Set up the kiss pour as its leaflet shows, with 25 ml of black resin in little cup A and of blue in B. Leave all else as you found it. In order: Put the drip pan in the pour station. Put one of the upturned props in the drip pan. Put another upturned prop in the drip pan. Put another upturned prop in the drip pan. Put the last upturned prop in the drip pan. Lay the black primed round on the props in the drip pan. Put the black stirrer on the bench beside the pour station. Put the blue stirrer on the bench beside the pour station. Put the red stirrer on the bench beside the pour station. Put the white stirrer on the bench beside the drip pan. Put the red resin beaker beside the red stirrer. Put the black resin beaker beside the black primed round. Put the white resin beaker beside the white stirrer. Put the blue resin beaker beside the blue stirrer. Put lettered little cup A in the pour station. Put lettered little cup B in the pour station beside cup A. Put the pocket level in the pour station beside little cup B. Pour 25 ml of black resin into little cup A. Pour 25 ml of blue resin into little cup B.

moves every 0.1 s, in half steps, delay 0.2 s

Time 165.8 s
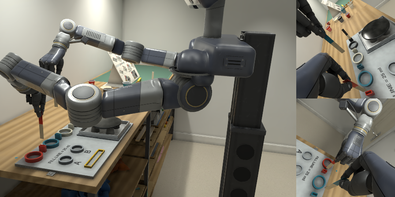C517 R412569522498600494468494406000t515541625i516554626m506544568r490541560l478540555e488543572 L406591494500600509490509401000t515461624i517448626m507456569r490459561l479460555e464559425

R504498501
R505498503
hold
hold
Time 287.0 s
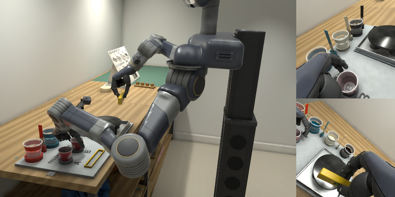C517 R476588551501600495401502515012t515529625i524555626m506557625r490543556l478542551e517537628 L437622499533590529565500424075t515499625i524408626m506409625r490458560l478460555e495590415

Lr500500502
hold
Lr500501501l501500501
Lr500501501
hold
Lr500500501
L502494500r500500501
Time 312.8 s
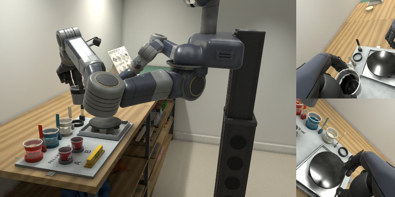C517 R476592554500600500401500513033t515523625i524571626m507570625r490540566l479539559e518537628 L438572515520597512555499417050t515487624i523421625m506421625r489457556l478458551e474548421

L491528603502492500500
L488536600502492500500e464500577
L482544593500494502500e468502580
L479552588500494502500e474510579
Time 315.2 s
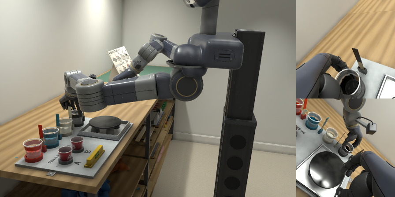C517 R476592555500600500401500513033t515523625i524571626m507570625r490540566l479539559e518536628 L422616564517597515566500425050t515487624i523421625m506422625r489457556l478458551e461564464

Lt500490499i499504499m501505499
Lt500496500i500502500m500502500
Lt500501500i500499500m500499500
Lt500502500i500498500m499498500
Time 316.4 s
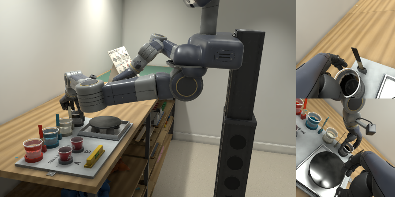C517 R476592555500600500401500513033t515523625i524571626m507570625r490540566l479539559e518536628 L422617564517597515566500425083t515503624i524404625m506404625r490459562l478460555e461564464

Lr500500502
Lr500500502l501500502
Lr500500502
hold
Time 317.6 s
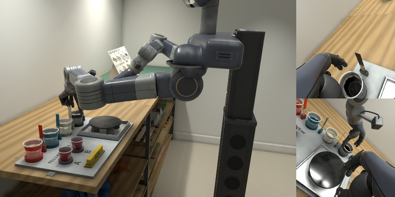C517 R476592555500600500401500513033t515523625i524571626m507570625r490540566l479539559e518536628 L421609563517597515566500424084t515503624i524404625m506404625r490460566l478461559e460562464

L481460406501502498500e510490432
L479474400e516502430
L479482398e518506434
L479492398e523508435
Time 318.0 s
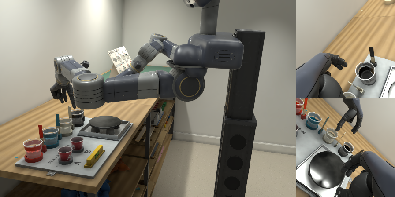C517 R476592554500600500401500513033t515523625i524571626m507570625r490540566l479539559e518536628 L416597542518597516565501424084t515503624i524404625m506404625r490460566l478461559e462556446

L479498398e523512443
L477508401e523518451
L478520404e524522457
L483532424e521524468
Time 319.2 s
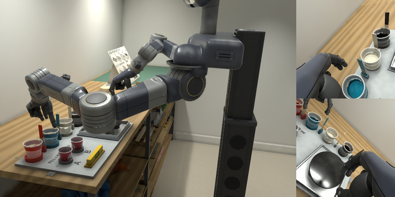C517 R476592554500600500401500513033t515523625i524571626m507570625r490540566l479539559e518536628 L408605508518597516565500424084t515503624i524404625m506404625r490460566l478461559e472564427

L503552503t500495500i500505500m500505500
L502550501t500495500i500505500m500505500e501520506
L502532501t500495500i500505500m500505500e501510504
Lt500495500i500505500m500505500e499506504
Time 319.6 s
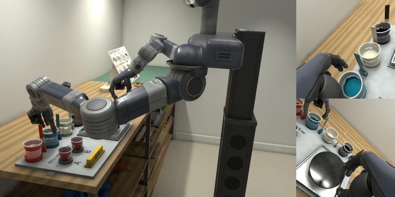C517 R476592554500600500401500513033t515523625i524571626m507570625r490540566l479539559e518536628 L408615509519597516565500424070t515496624i523411625m506410625r490460566l478461559e473569428

Lt500495500i500505500m500505500
L504498499t500495500i500505500m500505500
Lt500495500i500505500m500505500
Lt500496500i500505500m500505500
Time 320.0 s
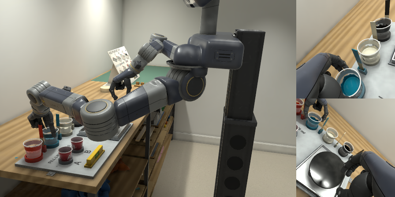C517 R476592554500600500401500513033t515523625i524571626m507570625r490540566l479539559e518536628 L408616509518597516565500424060t515491624i523416625m506416625r490460566l478461559e473570428

Lt500501500i500499500m500505500
Lt500497500i500501500m500501500
Lt500492500i500503500m500502500r500500498l501500499
Lt501486499i500506500m500503499r500500497l501499497
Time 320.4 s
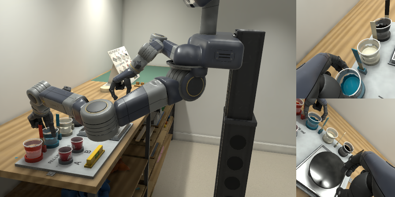C517 R476592554500600500401500513033t515523625i524571626m507570625r490540566l479539559e518536628 L408616508518597516565500424056t515490624i524418625m506420626r490460566l478461559e473570428

Lm500504499
Lt501488499i499507500m500506499r500500497
L502496501i499507499m500507499r500500497l501500498
L502480501t500489499l501500498
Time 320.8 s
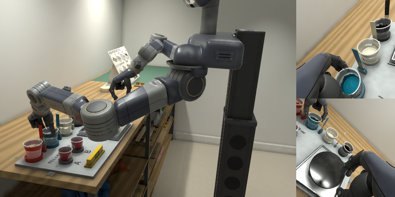C517 R476592554500600500401500513033t515523625i524571626m507570625r490540566l479539559e518536628 L408616508518597516565500424052t515487624i524419626m506419625r490460563l479460557e473570428

L504458499497502503500r500500497l500500498
L513450495490510509500t500488499l500500498
L526456489484518516500r500499497l500500498
L536468487482524519500e505464480
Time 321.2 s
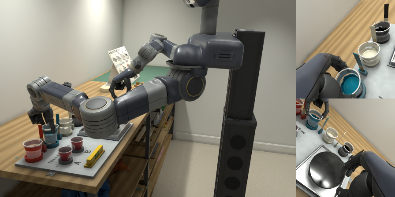C517 R475592554500600500401500513033t515523625i524571626m507570625r490540566l479539559e518536628 L409609508516598512563499422051t515487624i523420625m506421625r490460560l479460554e472566427

L541476484480524519500t501488499r500499498l500499498e507468480
L543482481480524519500e513474476
L543488481480524519500
L545492481480524519500r500499499l500499499
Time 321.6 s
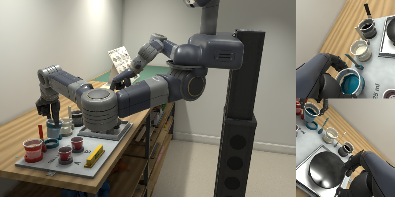C517 R476592554500600500401500513033t515523625i524571626m507570625r490540566l479539559e518536628 L417604504502600496548496412051t515487624i523420625m506421625r490459557l478459552e475559421

L545496481480522519500
L543502481480522519500
L543508481480524519500r500499499
L537518484480524517500e511486487
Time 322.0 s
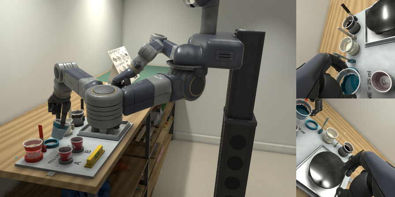C517 R476592554500600500401500513033t515523625i524571626m507570625r490540566l479539559e518536628 L424603499487598483535489407051t515487624i523420625m506421625r490458557l478458551e477556417

L530526488482520517500e508490490
L519522495488514511500e502498500
hold
hold
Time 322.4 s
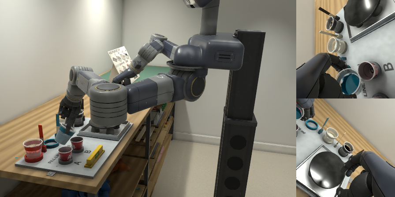C517 R476592554500600500401500513033t515523625i524571626m507570625r490540566l479539559e518537628 L431608496470592473522479405051t515487624i523420625m506421625r490457556l478458551e481554414

hold
L511498501490500519500
L517498504482500535500
L518496506481500538500
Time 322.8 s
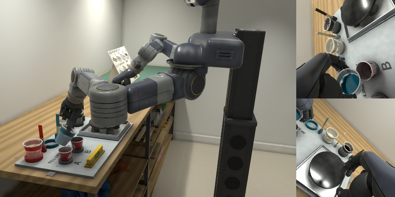C517 R475592554500600500401500513033t515523625i524571626m507570625r490540566l479539559e518536628 L431608496468591472521478405051t515487624i523420625m506421625r490457556l478458551e481554414

L514496507480500536500
L512498507480500536500
L512498505482500533500
L512498505483500531500
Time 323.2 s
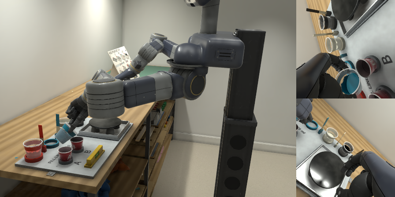C517 R476592554499600500401500513033t515523625i524571626m507570625r490540566l479539559e518536628 L433607497445573460528471409051t515487624i523420625m506421625r490457556l478458551e478551416

L512498505486500526500
L509498504490502519500
L505498503493502512500e488496517
L504498501494500508500
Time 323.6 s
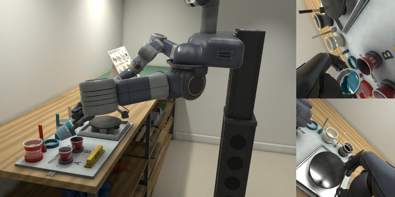C517 R476592554500600500401500513033t515523625i524571626m507570625r490540566l479539559e518536628 L435606498431555453535468412051t515487624i523420625m506421625r490457556l478458551e473552423

L504496501496500507500
L504498501496500507500
L504500501496500507500
L504500501496500507500
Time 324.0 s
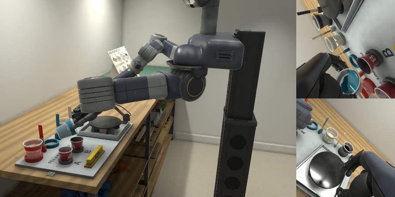C517 R476592554500600500401500513033t515523625i524571626m507570625r490540566l479539559e518537628 L435606498427548451536466413051t515487624i523420625m506421625r490457556l478458551e471551426

L504498501496500509500
L506498500496500509500
L505500503496500507500
L504500501496500507500
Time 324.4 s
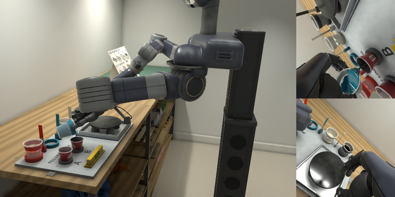C517 R476592554500600500401500513033t515523625i524571626m507570625r490540566l479539559e518537628 L436606498424541450539466414051t515487624i523420625m506421625r490457556l478458551e469553429

L504498501496500507500
L504498501496500507500
L504500501496500507500
L504500501496498509500
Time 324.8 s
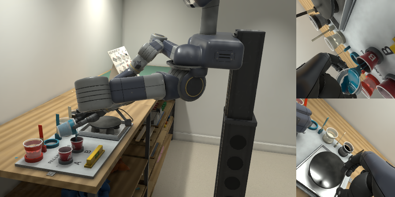C517 R476592554500600500401500513033t515523625i524571626m507570625r490540566l479539559e518537628 L436605498422536448540465415051t515487624i523420625m506421625r490457556l478458551e468553431

L504500501496500509500
L504500501496500507500
L506498500496500507500
L504498501496500507500
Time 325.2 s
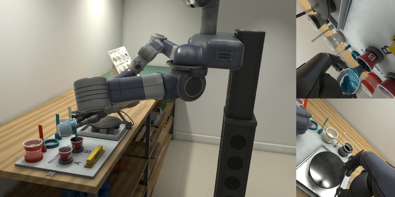C517 R476592554500600500401500513033t515523625i524571626m507570625r490540566l479539559e518537628 L437606498420529447543465417051t515487624i523420625m506421625r490457556l478458551e467554435

L504500501496500507500
L504500501496500507500
L504500501496500507500
L504500501496500509500
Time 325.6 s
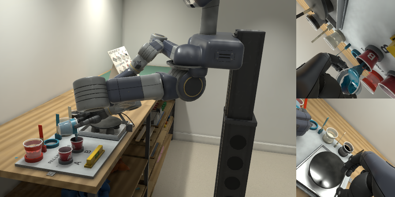C517 R476592554500600500401500513033t515523625i524571626m507570625r490540566l479539559e518537628 L437605499419524446544465418051t515487624i523420625m506421625r490457556l478458551e466555437

L504500501496500509500
L504500501498500507500
L504500501497500505500
hold
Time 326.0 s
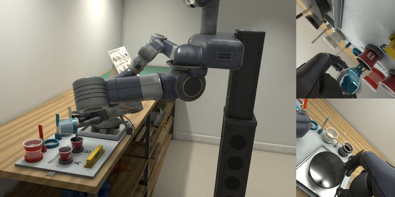C517 R476592555500600500401500513033t515523625i524571626m507570625r490540566l479539559e518537628 L438605499418517446547465419051t515487624i523420625m506421625r490457556l478458551e464557440

hold
hold
L501498498501500498500
L497498497507500486500e507484480
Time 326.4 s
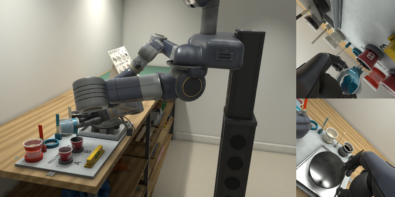C517 R476592555500600500401500513033t515523625i524571626m507570625r490540566l479539559e518537628 L438605499417515446547465419051t515487624i523420625m506421625r490457556l478458551e464557441

L492496494514500474500
L492494494517500469500
L492496494519500468500
L492498494519500468500
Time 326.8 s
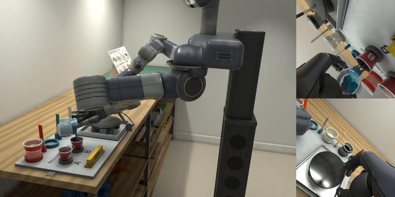C517 R476592555500600500401500513033t515523625i524571626m507570625r490540566l479539559e518537628 L436606498422533447541465416051t515487624i523420625m506421625r490457556l478458551e467553433

L492498492517500469500
L492498494517500469500
L490498494519500468500
Re500498500 L490498494519500468500e527488467
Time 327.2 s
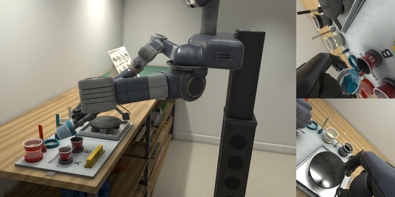C517 R476592554500600500401500513033t515523625i524571626m507570625r490540566l479539559e518537628 L435606497431555452534467412051t515487624i523420625m506421625r490457556l478458551e472551425

L492500494517500469500
L492500494517500469500
L492500494519500468500
L493500496519500468500
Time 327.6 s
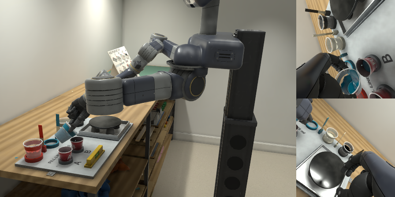C517 R476592554500600500401500513033t515523625i524571626m507570625r490540566l479539559e518536628 L433607496449577462526472408051t515487624i523420625m506421625r490457556l478458551e479549416

L495502495517500469500
L500500498510500481500
L502500500
L502500501500500500500
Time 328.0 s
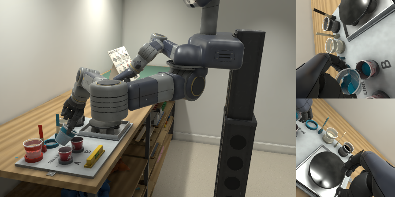C517 R475592554500600500401500513033t515523625i524571626m507570625r490540566l479539559e518536628 L432608496466590472521479405051t515487624i523420625m506421625r490457556l478458551e481552413

hold
hold
hold
hold
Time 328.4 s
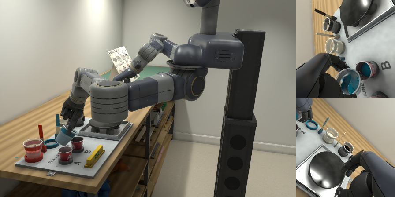C517 R476592554500600500401500513033t515523625i524571626m507570625r490540566l479539559e518536628 L432608496466590472521479405051t515487624i523420625m506421625r490457556l478458551e481552413

hold
hold
L495482503506492492500
L483470506515484486500e493494506
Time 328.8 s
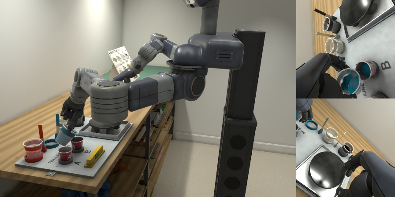C517 R476592554500600500401500513033t515523625i524571626m507570625r490540566l479539559e518536628 L432608496466590472521479405051t515487624i523420625m506421625r490457556l478458551e481552413

L474472511518480483500
L468480514518480481500
L465488517518478481500
L465492517518478483500
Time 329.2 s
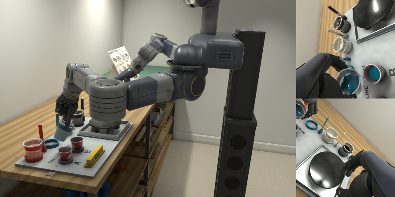C517 R476592554499600500401500513033t515523625i524571626m507570625r490540566l479539559e518536628 L428604498479595479530486406051t515487624i523420625m506421625r490457556l478458551e480551414

L463496517518480483500
L463500517518480481500
L463504517518478481500e480514528
L465506517518478483500
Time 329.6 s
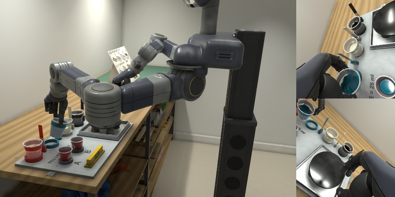C517 R476592554500600500401500513033t515523625i524571626m507570625r490540566l479539559e518536628 L420603502496599490544493410051t515487624i523420625m506421625r490457556l478458551e476555419

L465510515518480483500
L468516514518480483500
L474528511516480484500
L482532509515482486500
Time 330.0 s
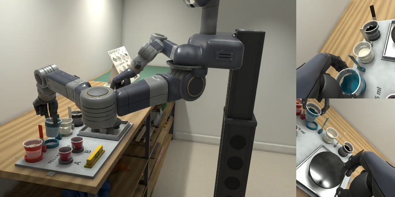C517 R476592554500600500401500513033t515523625i524571626m507570625r490540566l479539559e518536628 L412605506511599505557498418051t515487624i523420625m506421625r490457556l478458551e473559424

L491520504510488491500
hold
hold
hold
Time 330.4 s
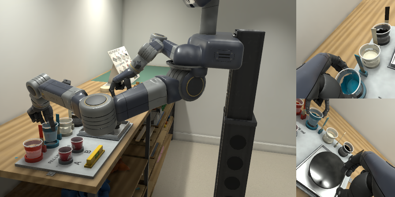C517 R475592554500600500401500513033t515523625i524571626m507570625r490540566l479539559e518536628 L409610508519597516566500425051t515487624i523420625m506421625r490457556l478458551e472566427

hold
hold
hold
L502508500498500500500
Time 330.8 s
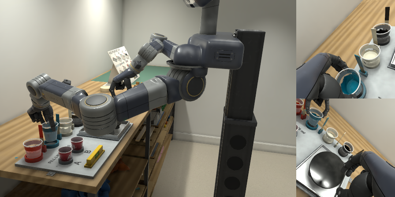C517 R476592554500600500401500513033t515523625i524571626m507570625r490540566l479539559e518536628 L409610508518597516566500424051t515487624i523420625m506421625r490457556l478458551e472566427

L502516500499500502500
L502518500
L502518500e499502502
L504518499e499502502
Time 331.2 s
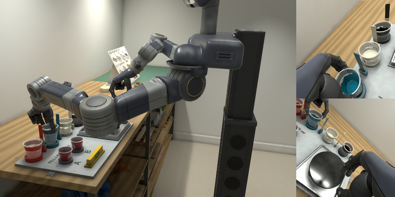C517 R476592554500600500401500513033t515523625i524571626m507570625r490540566l479539559e518536628 L409612508518597515566500424051t515487624i523420625m506421625r490457556l478458551e472567427

L502514500
L502508500
hold
hold
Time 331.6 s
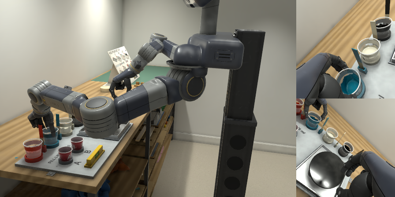C517 R476592554500600500401500513033t515523625i524571626m507570625r490540566l479539559e518536628 L409616508518597515566500424051t515487624i523420625m506421625r490457556l478458551e473568427

hold
Lt501490499i500504500m500505499
Lt500496500i500502500m500502500
Lt500501500i500499500m500499500
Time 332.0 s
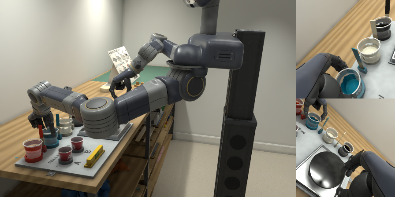C517 R476592554500600500401500513033t515523625i524571626m507570625r490540566l479539559e518536628 L409616508517597515566500424051t515487624i523420625m506421625r490457556l478458551e473568427

Lt500502500i500498500m500498500
Lt500503500i500497500m500497500
Lt500504500i500496500m500496500
Lt500510500i500490500m500490500r500500503l500501503
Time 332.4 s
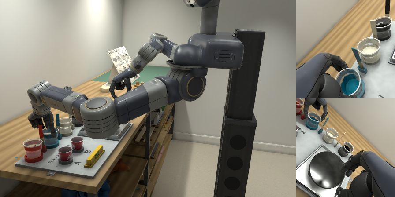C517 R476592554500600500401500513033t515523625i524571626m507570625r490540566l479539559e518536628 L409616508517597515566500424056t515489624i524418625m506418626r490457556l478458551e473568427

Lm500490500r500501504
Lr500502507l501502506
Lt500502500
Lr500500504l500500503
